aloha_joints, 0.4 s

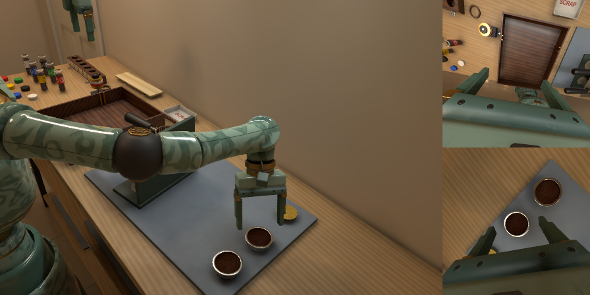R joints 99 59 -102 59 -138 110 86, 509 -592 87, -19 -32 -93, -86 50 1, 90. L joints 143 44 -111 98 161 -119 91, 466 235 337, -1 1 -100, 0 -100 -1, 110. Torso joints 282. Base. Camera 45 -960 694, 55 61 -56, 76 -65 4
[2.496, 0.761, -1.941, 1.717, 2.819, -2.075, 1.584, 1.00, 1.732, 1.030, -1.786, 1.031, -2.404, 1.922, 1.496, 0.82, 0.282, 0.000, 0.000, 0.000]

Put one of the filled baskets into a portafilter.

[2.495, 0.761, -1.942, 1.716, 2.819, -2.075, 1.584, 1.00, 1.699, 1.018, -1.777, 1.007, -2.400, 1.885, 1.517, 0.82, 0.282, 0.000, 0.000, 0.000]
